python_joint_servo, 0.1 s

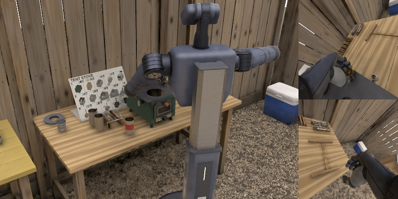R joints 79 59 -95 107 42 -73 89, 564 -321 979, 1 0 -100, 87 -50 1, 28, tips 15 25 124, 21 68 125, 4 69 125, -13 69 122, -28 71 109. L joints 42 17 -50 93 18 -80 42, 596 54 939, 1 0 -100, -99 13 0, 19, tips 15 -29 124, 24 -63 125, 4 -63 125, -10 -40 61, -21 -40 55. Torso joints 779. Base. Camera -1336 480 1836, 88 -15 -46, -16 -99 1
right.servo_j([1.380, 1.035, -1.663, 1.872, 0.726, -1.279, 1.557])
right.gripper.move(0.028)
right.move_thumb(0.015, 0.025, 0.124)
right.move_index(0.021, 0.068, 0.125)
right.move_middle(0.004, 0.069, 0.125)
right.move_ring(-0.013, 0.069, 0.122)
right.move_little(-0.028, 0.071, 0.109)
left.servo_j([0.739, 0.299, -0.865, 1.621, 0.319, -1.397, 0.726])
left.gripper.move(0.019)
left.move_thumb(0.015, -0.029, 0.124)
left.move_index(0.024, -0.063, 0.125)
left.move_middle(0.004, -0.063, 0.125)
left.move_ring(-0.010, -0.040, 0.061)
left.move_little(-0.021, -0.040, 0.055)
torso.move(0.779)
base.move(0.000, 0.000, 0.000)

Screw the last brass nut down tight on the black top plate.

right.servo_j([1.379, 1.036, -1.663, 1.872, 0.726, -1.278, 1.557])
right.move_index(0.021, 0.069, 0.125)
right.move_middle(0.004, 0.068, 0.126)
right.move_ring(-0.013, 0.069, 0.121)
right.move_little(-0.028, 0.071, 0.110)
left.servo_j([0.751, 0.334, -0.865, 1.618, 0.424, -1.323, 0.585])
left.gripper.move(0.004)
left.move_thumb(0.019, -0.064, 0.108)
left.move_index(0.021, -0.044, 0.118)
left.move_middle(0.005, -0.045, 0.117)
left.move_ring(-0.010, -0.040, 0.058)
left.move_little(-0.021, -0.040, 0.053)
